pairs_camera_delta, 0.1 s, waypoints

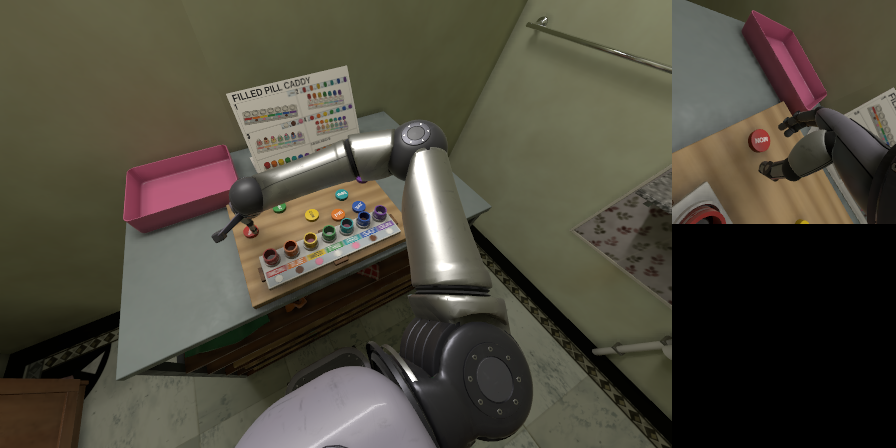R -232 -1 593, 0 58 82, -66 -61 43, 50, tips 13 10 105, 20 73 106, 5 72 105, -9 34 55. Base. Head -26 55. Camera 590, 0 -57 -82

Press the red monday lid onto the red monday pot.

position x=-20 y=+2 z=+40 rotation rx=+0.3 ry=-0.9 rz=-0.7 grip=+10 thumb thumb_x=+0 thumb_y=-7 thumb_z=+0 index index_x=+0 index_y=+3 index_z=+0 middle middle_x=+0 middle_y=+4 middle_z=+1 ring ring_x=+1 ring_y=+0 ring_z=+1 | base forward=+1 left=+0 turn_left=+0.0 | head pan=+0.6 tilt=-0.6
